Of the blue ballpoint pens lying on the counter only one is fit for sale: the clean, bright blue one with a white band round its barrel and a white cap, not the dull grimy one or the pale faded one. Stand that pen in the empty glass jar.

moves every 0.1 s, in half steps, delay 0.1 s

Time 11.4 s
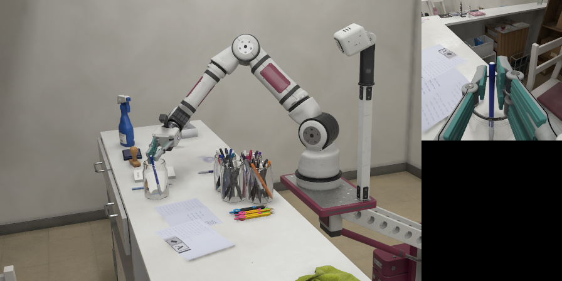C518 R443647685469524408405500532021e527575760

hold
R504490505
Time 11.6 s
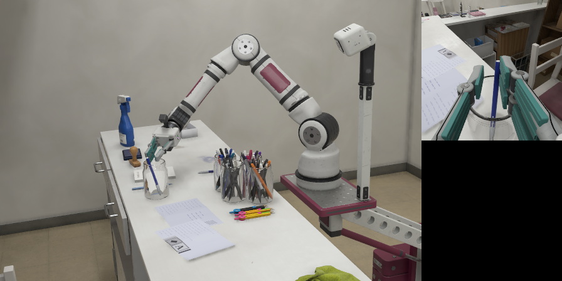C518 R443647685469524408405500532021e527575760

R507476514
R511456528500500500529
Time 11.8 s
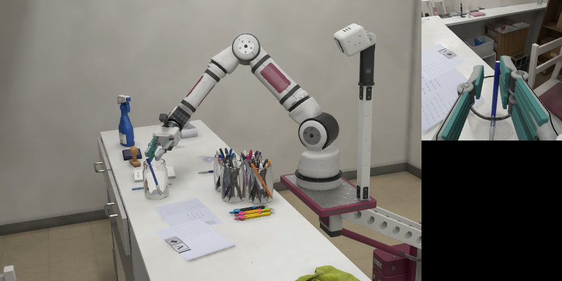C518 R443644688469524408405500532021e528574760

R515438540
R518426547500500500540
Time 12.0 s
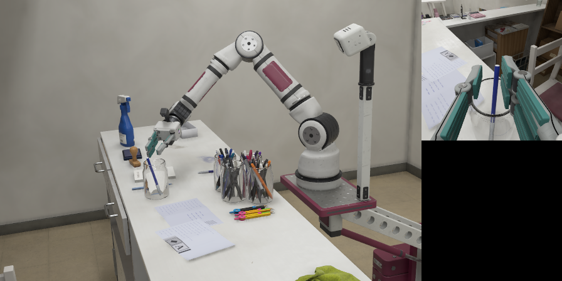C518 R445637692469524408405500532059e533571759

R519422549500500500540
R516428543500500500540
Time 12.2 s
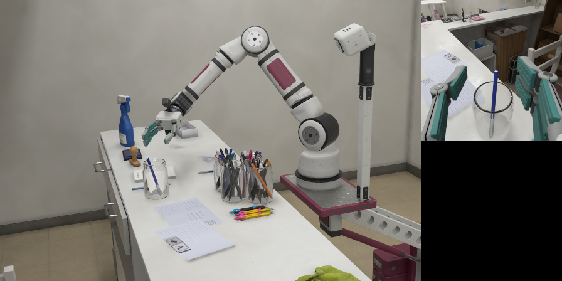C518 R447631696469525408405500532077e538566758

R511444532498500501540
R507468519498500501520
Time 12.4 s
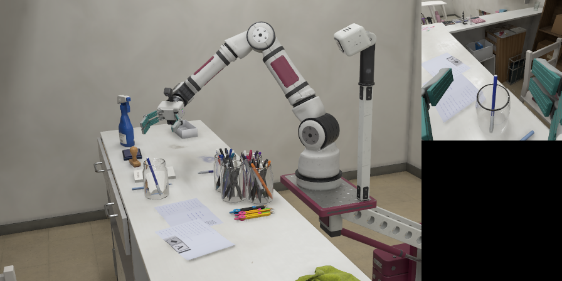C518 R448624701468524408405500533119e542564757

R505486506
R503494501
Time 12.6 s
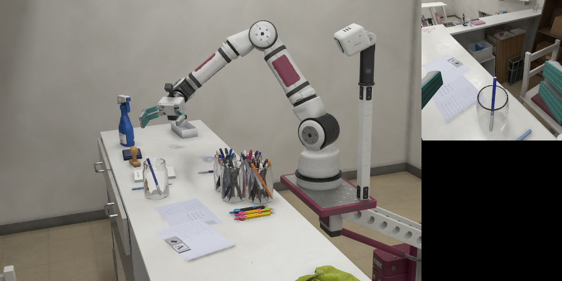C518 R448623701468524408406500533120e543563757

R502496499
hold
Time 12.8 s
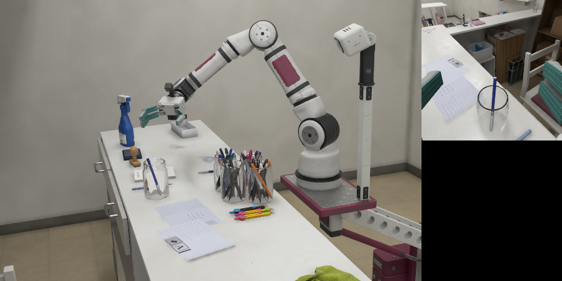C518 R448623701468524408405500533120e543563757

hold
hold
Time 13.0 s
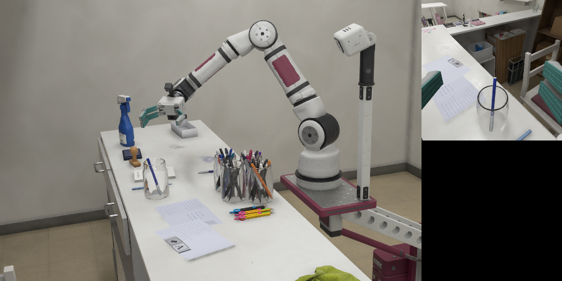C518 R448623701468524408405500533120e543563757

hold
hold
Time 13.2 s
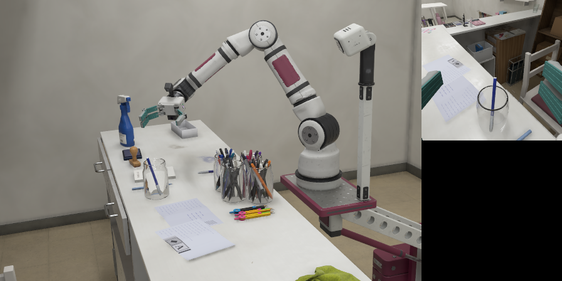C518 R448623701468524408405500533120e543563757

hold
hold
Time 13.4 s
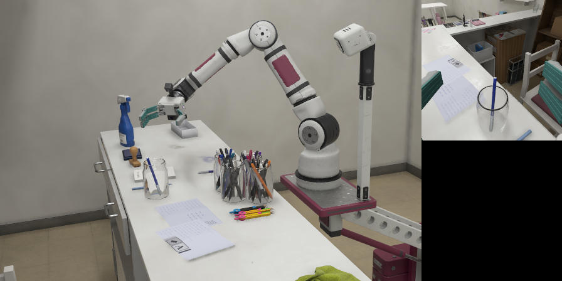C518 R448623701468524408405500533120e543563757

done
